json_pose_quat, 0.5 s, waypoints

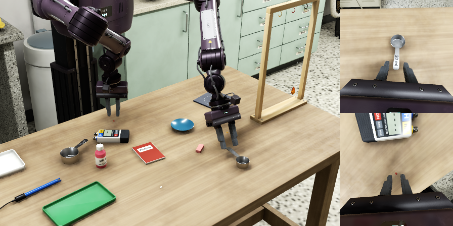R 220 -94 39, 0 0 -100, -77 -64 0, 22. L 668 11 42, 47 -17 -87, -34 -94 0, 36. Base. Camera 1375 -1123 922, -56 66 -50, 76 65 1
{"right": {"position": [0.220, -0.094, 0.039], "rotation": [0.000, -0.905, 0.425, 0.002], "gripper": 0.022}, "left": {"position": [0.668, 0.011, 0.042], "rotation": [0.046, 0.952, -0.166, 0.253], "gripper": 0.036}, "base": [0.000, 0.000, 0.000]}

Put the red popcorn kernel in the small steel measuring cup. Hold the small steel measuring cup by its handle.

{"right": {"position": [0.221, -0.094, 0.014], "rotation": [0.003, -0.935, 0.355, 0.001]}, "left": {"position": [0.669, 0.011, 0.027], "rotation": [0.043, 0.951, -0.166, 0.256]}}
